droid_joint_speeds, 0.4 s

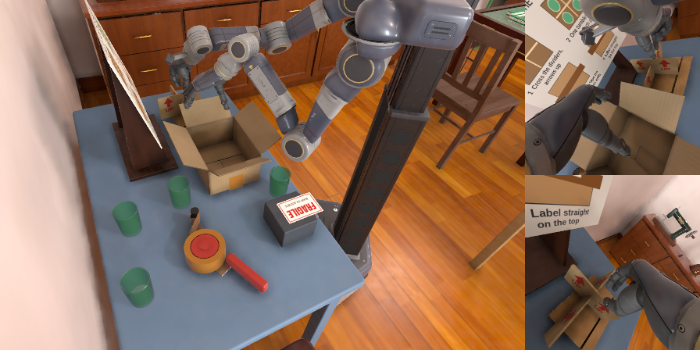R joints 6 55 -55 59 6 -86 72, 640 -111 146, -1 -2 -100, 83 -56 0, 19, tips 15 30 124, 23 64 126, 6 64 125, -10 40 66, -21 39 59. L joints -17 24 -8 107 -12 -96 20, 489 68 207, 0 0 -100, -100 0 0, 96, tips 15 12 123, 21 -106 124, 4 -106 125, -13 -107 122, -28 -104 102. Torso joints 628. Base. Camera 223 934 825, 6 -69 -72, -99 -15 7

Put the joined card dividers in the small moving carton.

[0.25, -0.08, -0.04, 0.19, 0.20, 0.38, -0.68, 0.80, 0.000, 0.000, 0.000, 0.000, 0.000, 0.000, 0.000, 0.000, 0.000, 0.000, 0.000, 0.000, 0.000, 0.000, 0.000, 0.00, 0.00, 0.00, 0.00, 0.00, 0.00, 0.00, 0.00, 0.000, 0.000, 0.000, 0.000, 0.000, 0.000, 0.000, 0.000, 0.000, 0.000, 0.000, 0.000, 0.000, 0.000, 0.000, 0.000, 0.000, 0.000, 0.000]
